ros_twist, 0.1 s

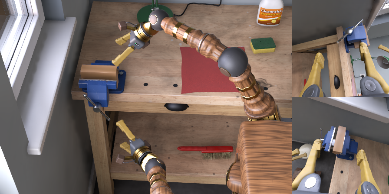R 570 -382 235, 71 0 -71, 0 -100 0, 100. L 546 -176 13, 62 -78 -12, 7 -9 99, 100. Camera 353 937 1398, 6 -69 -73, -100 -7 -2

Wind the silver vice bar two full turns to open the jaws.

finished: true
